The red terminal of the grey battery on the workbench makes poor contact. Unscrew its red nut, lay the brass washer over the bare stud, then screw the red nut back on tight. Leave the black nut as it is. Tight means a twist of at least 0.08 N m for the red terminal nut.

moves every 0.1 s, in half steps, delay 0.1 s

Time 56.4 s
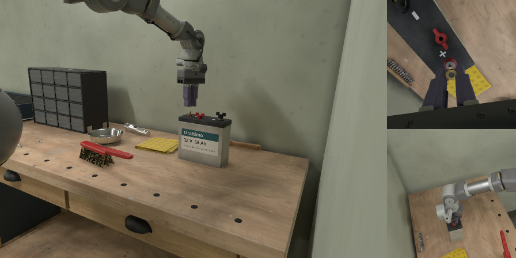C515 R497543495500600499420499440018e439459439

hold
hold
R503506497
R503514497
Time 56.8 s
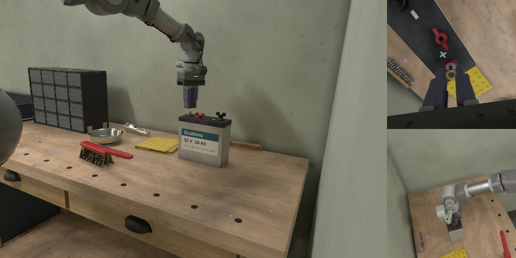C515 R497544496500600500420500440018e439461440

R503522497
R503522500
R501522498
R500518500
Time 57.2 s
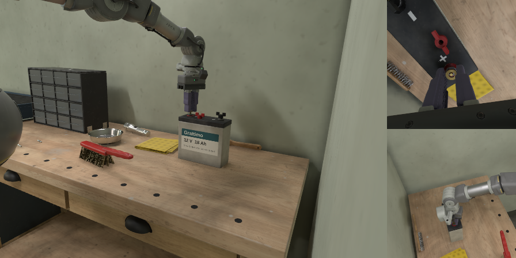C515 R498548495500600500420500440018e439465439

hold
R500504500
hold
hold
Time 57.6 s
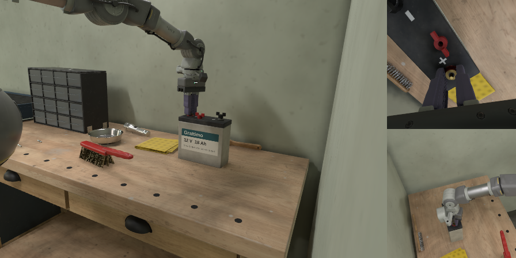C515 R498549495500600500420500440018e439467439

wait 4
R498502499
hold
hold
hold
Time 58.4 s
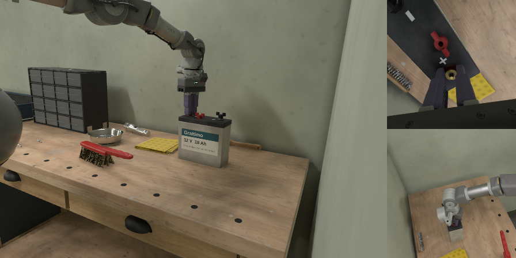C515 R498549495500600500420500440018e439467439

R500502500500500500510
hold
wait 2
R500486497
R502466494
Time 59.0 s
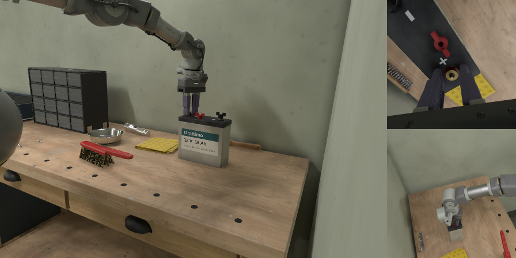C515 R498550495500600500420500440028e439468439

R516458482500500500506
R531472464
R542490451
R539498454
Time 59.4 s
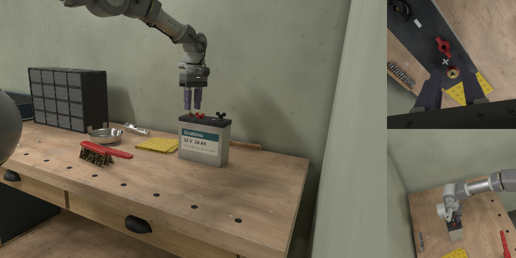C515 R500545493500600500420500440034e441462438

R527500468
hold
R504500495
hold
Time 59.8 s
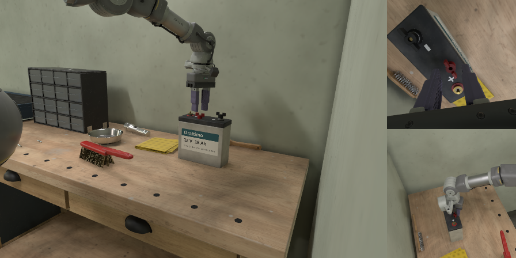C515 R506544486500600500420500440034e444462434

hold
R498514499
R500526497
R500534497500502500500
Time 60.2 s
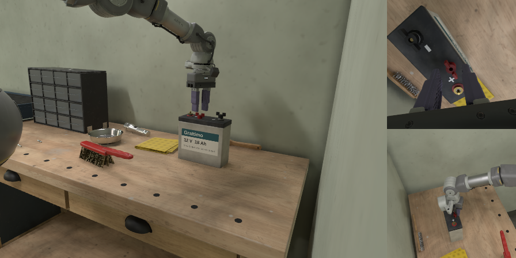C515 R506545486500600500420500440034e444463434

R501528498
R500518500
R500508500
hold
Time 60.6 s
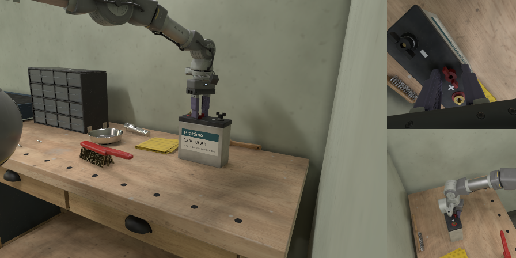C515 R506550485500600500419499441034e444468434

R500500500500500500466
R500498500
hold
hold
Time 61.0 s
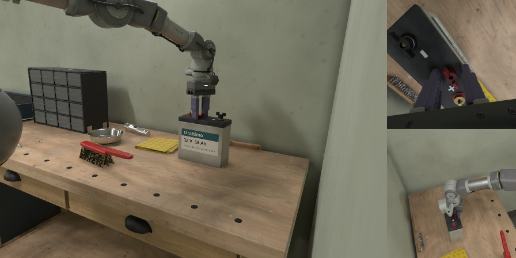C515 R507551486500600500419500441034e444469434

hold
hold
hold
hold
R498482499500510500500
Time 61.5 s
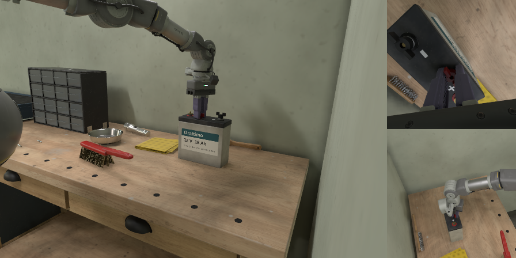C515 R506551486500600500419500441016e444469434

R496468502500518500500
R487460515501524498500
R472470529500524500500
R463482540500524500500
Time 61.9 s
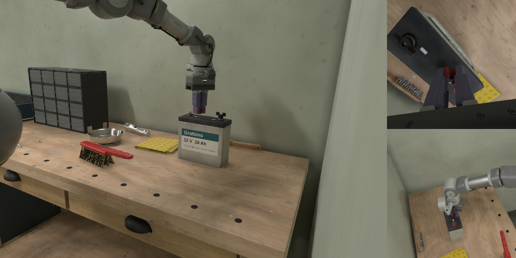C515 R505546487500600500413500450016e443463435

R463494540500524500500
R468498534500524500500
R475502526500524500500
R484502515500516500500
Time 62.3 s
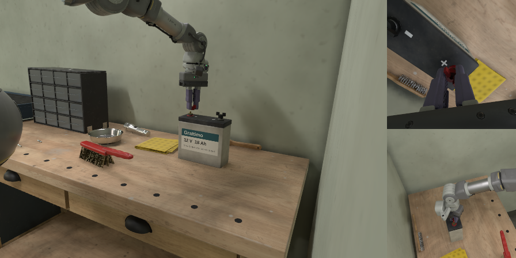C515 R499544494500600500407500464016e440461439

R493500508
hold
hold
hold
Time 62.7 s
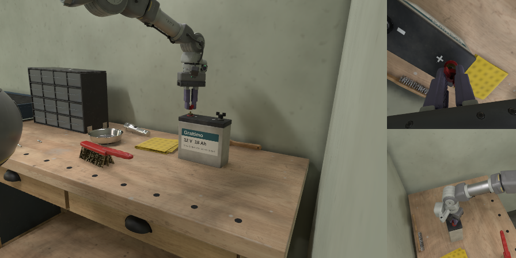C515 R498545495500600500405500469016e439461440

R501502498
R501506498
R501508498
R500508500
R500506500
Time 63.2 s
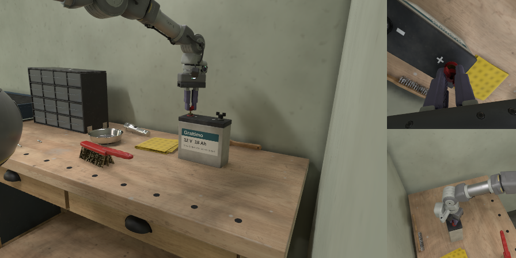C515 R498546495500600500405500469016e439462440

R500506500500508500500
R500504500500546500500
R500502500500590500500
R500502500500622500500
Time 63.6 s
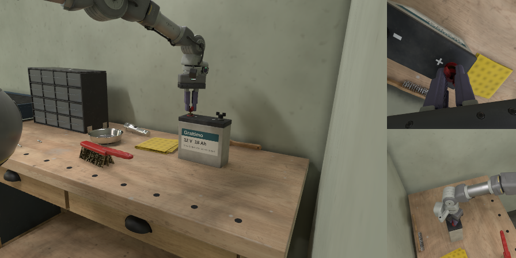C515 R498546495500600500403500477016e439464440

R500504500500630500500
R500504500498632499500
R500504500498632499500
R500504500498632499500
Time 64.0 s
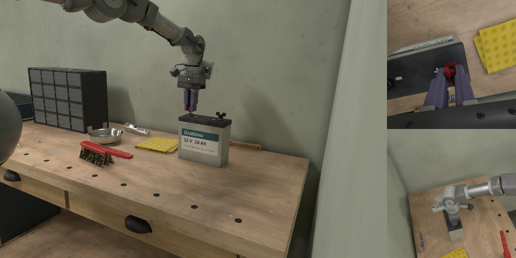C515 R498546495499600500415499553016e438464440

R500504500500632500500
R501504498500632500500
R501504498500632500500
R501504498498632499500
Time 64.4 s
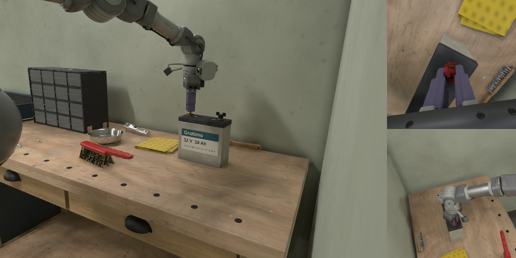C515 R498546495500600501482499598016e437464441

R501502498499624502500
R501498498499586502500
R501494498
hold
